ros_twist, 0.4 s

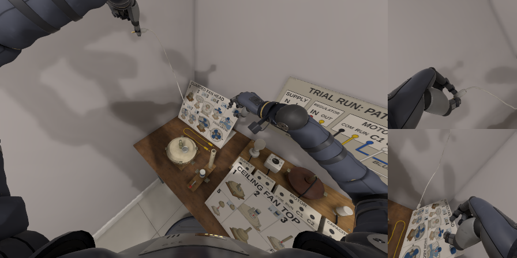R 543 -167 366, 47 22 -86, 74 44 51, 14, tips 15 26 124, 15 67 125, 6 44 74, -10 40 66, -22 39 59. L 649 190 622, 45 13 -89, -82 -33 -46, 0, tips 19 -36 124, 18 -58 127, 7 -45 63, -10 -43 55, -22 -42 51. Base. Head 0 50. Camera 127 1 735, 64 0 -77, 0 -100 0

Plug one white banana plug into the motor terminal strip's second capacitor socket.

right_twist: {linear: {x: 0.022, y: 0.151, z: -0.054}, angular: {x: -0.41, y: -0.52, z: 0.73}}
right_gripper: {position: 0.014}
right_thumb: {thumb_x: 0.000, thumb_y: 0.000, thumb_z: 0.000}
right_index: {index_x: 0.000, index_y: 0.000, index_z: 0.000}
right_middle: {middle_x: 0.000, middle_y: 0.000, middle_z: 0.000}
right_ring: {ring_x: 0.000, ring_y: 0.000, ring_z: 0.000}
right_little: {little_x: 0.000, little_y: 0.000, little_z: 0.000}
left_twist: {linear: {x: 0.014, y: -0.010, z: 0.061}, angular: {x: 0.07, y: 0.21, z: 0.05}}
left_gripper: {position: 0.000}
left_thumb: {thumb_x: 0.000, thumb_y: 0.000, thumb_z: 0.000}
left_index: {index_x: 0.000, index_y: 0.000, index_z: 0.000}
left_middle: {middle_x: 0.000, middle_y: 0.000, middle_z: 0.000}
left_ring: {ring_x: 0.000, ring_y: 0.000, ring_z: 0.000}
left_little: {little_x: 0.000, little_y: 0.000, little_z: 0.000}
cmd_vel: {linear: {x: 0.000, y: 0.000}, angular: {z: 0.000}}
head: {pan: 0.00, tilt: 0.00}
